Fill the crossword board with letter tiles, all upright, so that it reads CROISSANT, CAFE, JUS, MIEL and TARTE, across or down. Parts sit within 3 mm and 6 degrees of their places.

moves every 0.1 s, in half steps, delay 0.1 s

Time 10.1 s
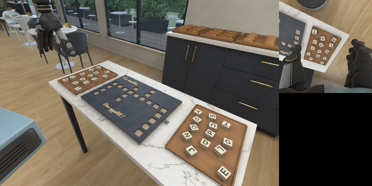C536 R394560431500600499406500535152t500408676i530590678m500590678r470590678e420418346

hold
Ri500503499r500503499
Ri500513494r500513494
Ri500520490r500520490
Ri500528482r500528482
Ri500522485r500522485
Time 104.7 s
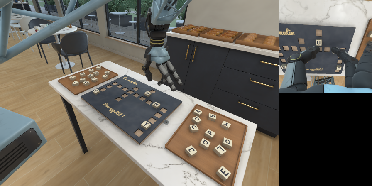C536 R522587405503600501575498434037t500469676i530625657m500529678r470625657e519472299

R523506504502496488500
R527506506503496483500
R530506507503496483500
R532506509503494481500
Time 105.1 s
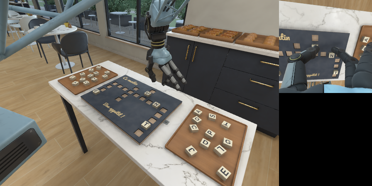C536 R527589407513599503576491436037t500469676i530625657m500529678r470625657e518470300

R536504510505494479500
R537502512507492479500
R539500514507490479500e486478513
R539498514506488477500e483474517
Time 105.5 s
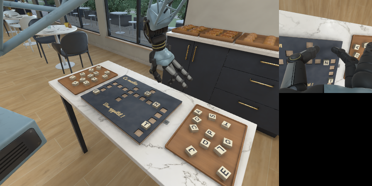C536 R535590409527596507578483440037t500469676i530625657m500529678r470625657e516468303

R537494516506488475500e483474517
R537492516508486474500e482476515
R536490520508484476500e480474516
R532488523506482477500e481474517
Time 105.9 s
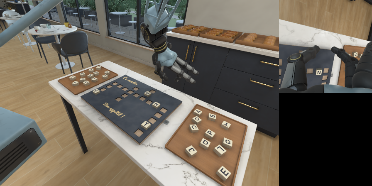C536 R544588413542589515579472446037t500469676i530625657m500529678r470625657e513463306

R528486522506480477500e481474517
R524486522506478477500e478474516
R520484523507476479500e478472514
R516482524507474481500e478472514
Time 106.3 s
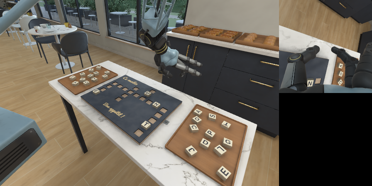C536 R550585418553581526581460457037t500469676i530625657m500529678r470625657e508458310

R510482525505472481500e476472514
R506484523503470483500e476476514
R506488521501468484500e476476514
R505490519500466486500e478478514
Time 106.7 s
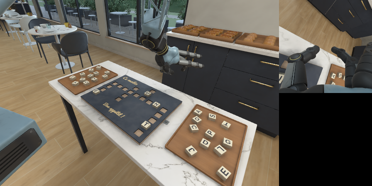C536 R553582424556573540583451474037t500469676i530625657m500529678r470625657e503452313

R507498515496464490500e480480514
R512504510493462493500e484484513
R519510503489460494500e488490512
R526516496487462496500e492496512
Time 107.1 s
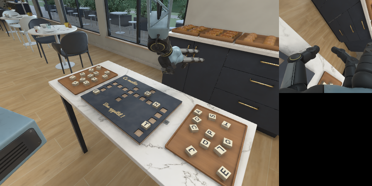C536 R554582427549571552583444499037t500469676i530625657m500529678r470625657e499447317

R530520487484464499500
R533520480482466499500
R536520472482468501500
R537520465482470501500
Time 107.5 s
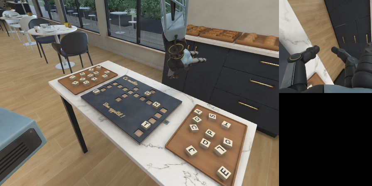C536 R560586424535576554578444528037t500469676i530625657m500529678r470625657e497447319

R538520459480472501500
R535518454478474502500
R534514450478474502500e500506512
R535510443478476504500e503508508
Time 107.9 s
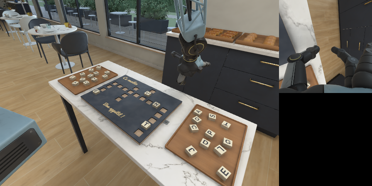C536 R568591415524584548570451552037t500469676i530625657m500529678r470625657e498449321

R534508439476478504500e504508510
R530506440476478504500e500506512
R528504438476480504500e500506514
R528502436476482504500e500506512
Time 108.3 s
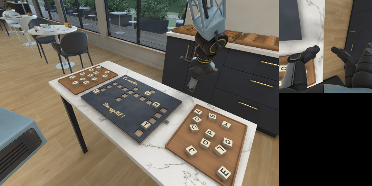C536 R575593401514592537561463570037t500469676i530625657m500529678r470625657e499450323

R525498435476482504500e500506512
R524496437478484504500e500504510
R522492439480486503500e500504510
R521492442480488503500
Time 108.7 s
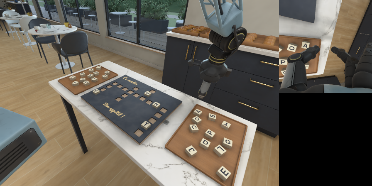C536 R580592387508597523551476582038t500469676i530625657m500529678r470625657e499451324

R517490446481490505500
R516488451483490505500
R514488453484492503500
R513488457486494502500
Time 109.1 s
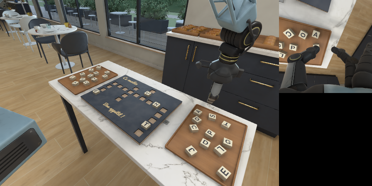C536 R584590376503599511545489589038t500469676i530625657m500529678r470625657e499452325

R510488464487494504500
R507490470489496504500
R506492477492496501500
R503494483494498501500
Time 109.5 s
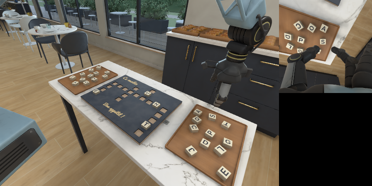C536 R586588368501600503542497591038t500469676i530625657m500529678r470625657e500453326

R504496489496498501500
R503498495
R500498498498500500500
hold
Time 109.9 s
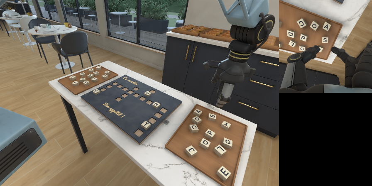C536 R587587366500600500541500591038t500469676i530625657m500529678r470625657e500453326

hold
hold
R500508500
R500520500
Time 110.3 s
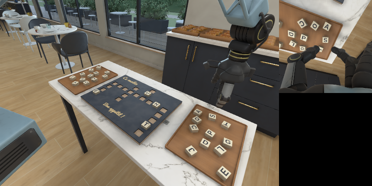C536 R587587366500600500541500591038t500469676i530625657m500529678r470625657e500453326

R500538500
R500552500
R500560500
R500558500
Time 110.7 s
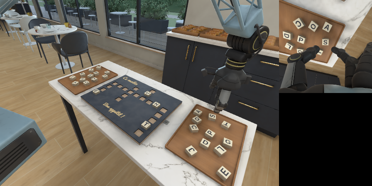C536 R587596366500600500541500591038t500469676i530625657m500529678r470625657e502457327

R500544500
R500526500
R500510500
hold
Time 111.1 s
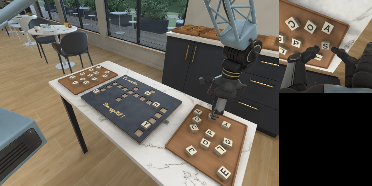C536 R587605366500600500541500591038t500469676i530625657m500529678r470625657e505462329

hold
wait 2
R498512502
R498522502
R500526502
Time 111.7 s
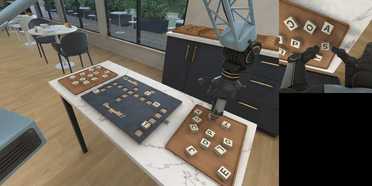C536 R587606366500600500541500591038t500469676i530625657m500529678r470625657e506463329

R500520500t500502500m500497500
R498514500t500505500m500494500
R500508500
Rt500505500m500494500
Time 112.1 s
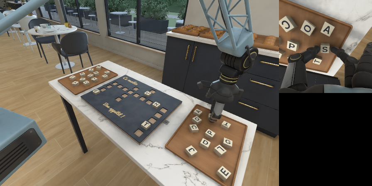C536 R587610366500600500541500591032t500471676i530625657m500526679r470625657e507466330

Rt500505500m500494500
Rt500501500m500497499
Rt500502499i500498502m500496498r500496504
Ri500496503r500493506
R498492500i500496504
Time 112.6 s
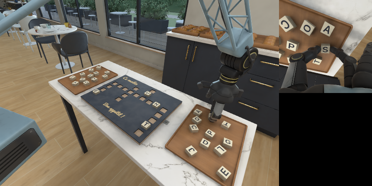C536 R587610366500600500541500591027t500473676i530624657m500523679r470625657e507466330

R498484500r500497503
R494472503500504500500i500495504r500497503
R485466507500510500500i500497503r500497502
R466462514500522500500r500499500
